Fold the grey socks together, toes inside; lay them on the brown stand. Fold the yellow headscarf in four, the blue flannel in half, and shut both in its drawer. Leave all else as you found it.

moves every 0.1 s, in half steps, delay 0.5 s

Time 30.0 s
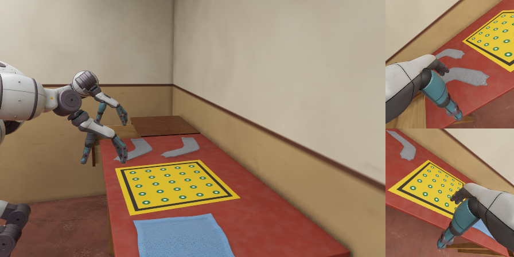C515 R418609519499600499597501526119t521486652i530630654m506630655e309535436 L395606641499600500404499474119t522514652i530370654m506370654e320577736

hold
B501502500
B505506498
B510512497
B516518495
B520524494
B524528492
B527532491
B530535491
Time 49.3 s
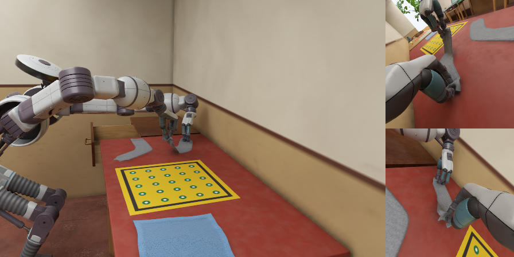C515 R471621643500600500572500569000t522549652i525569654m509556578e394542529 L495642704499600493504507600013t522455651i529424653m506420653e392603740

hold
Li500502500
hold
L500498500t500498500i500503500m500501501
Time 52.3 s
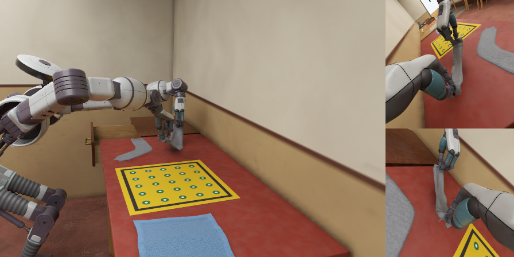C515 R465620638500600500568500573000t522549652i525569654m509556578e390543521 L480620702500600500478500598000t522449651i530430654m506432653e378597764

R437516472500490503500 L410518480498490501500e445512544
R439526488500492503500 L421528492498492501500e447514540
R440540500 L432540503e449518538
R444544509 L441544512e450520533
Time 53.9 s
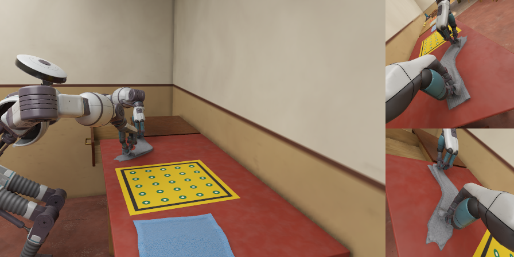C515 R419637626500600500554500584000t522549652i525569654m509556578e373554498 L421637694500600500461500592000t522449651i530430654m506432653e336607797

R540484567479480508500
R540504567480480510500
R534520559482482509500
R526532545485486506500 L500500500t500505501i500496500m500491502
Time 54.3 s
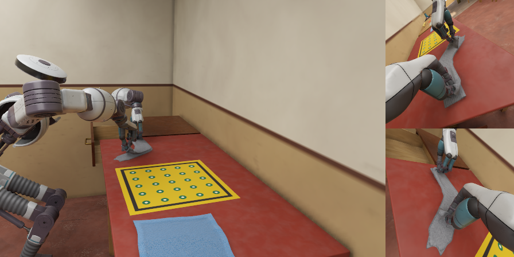C515 R419633630498600496550504587000t522549652i525569654m509556578e376549503 L419638694500600500461500592000t522449651i530430654m506432653e334607798

R520536533490488503500e544524552 Lt500523502i500481501m500480502
R516538525492492503500e544550532 L498498501t500533502i500473501m500476501
R514536519494494502500t500508498m500500501e538554521 L500498503t500528501i500478501
R510522513t500501499i500498499m500500502e522534513 Li500487500m500487500
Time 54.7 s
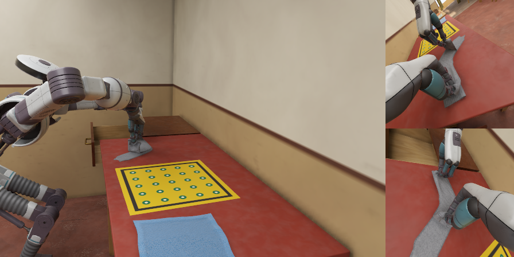C515 R427629643493598481537520591000t522549652i525569654m509556578e390541523 L419638695500600500461500592000t522449651i530430654m506432653e334607798

R503506508t499490501i499508501m500499505e507508510
R498498504t499484501i498514501m500499512e501498504 L497498502
R500496503t499484501i498514501m500499511 L497496502
R502498503t500491501
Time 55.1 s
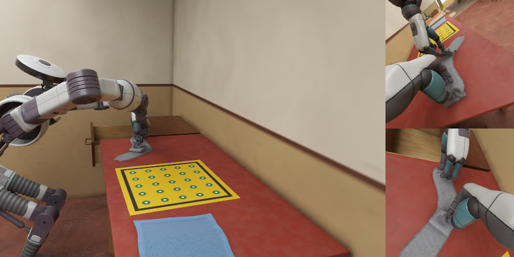C515 R431635650491596472528530591000t522549652i525569654m509556578e400545536 L419638695500600500461500592034t522468653i530413655m506414655e334607798

R502498503m500500503 L500500503
R501498504m500500502
R498492501t500499500i500501500
R496476491504504499500t500496500i499504500 L498498501
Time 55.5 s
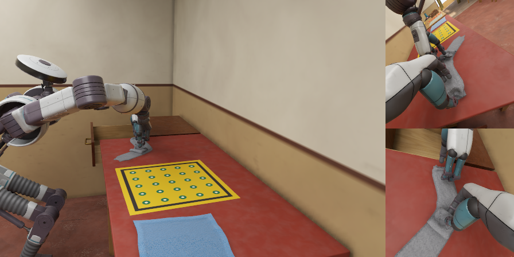C515 R432638652491595470526531591004t521541652i524576654m509554584e403549538 L419638695500600500461500592062t522483653i530401655m506402655e334607798

R489460478509508496500t500492500i499508500
R480456463515512494500t500490500i499510500 L498498501
R473462450517516492500t500490500i499510500 L498498501
R468476434521518492500 L501494504495500496500
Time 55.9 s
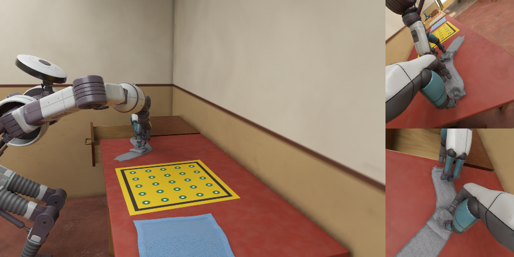C515 R433638653491595470526531591017t521531653i523584655m509554592e403549539 L419638696500600500461500592062t522483653i530400655m506401655e333607799

R462490426523520490500i500503500e426532381 L505492506489500496500
R457500422521520492500 L506490508486500495500
R458508427520518493500 L505492506488500494500
R465520436515514494500 L504496505
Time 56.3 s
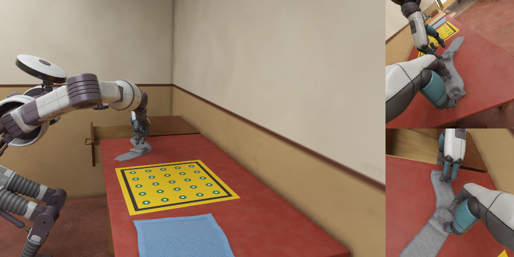C515 R430631649493597476531525592028t521525653i522592655m509554593e398547531 L418637696500600500461500592062t522483653i530400655m506401655e333607799

R470528447509510496500 L501500502497500500500
R476532455506506498500
R481530464504504499500
R489520478
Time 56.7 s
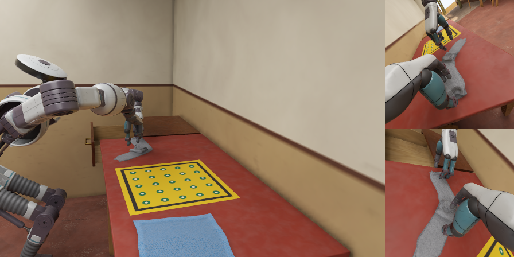C515 R423628636497600492545508589037t521518653i521598655m509554593e383552508 L419636697503600494461507592062t522483653i530400655m506401655e330608800

hold
hold
hold
R500500500
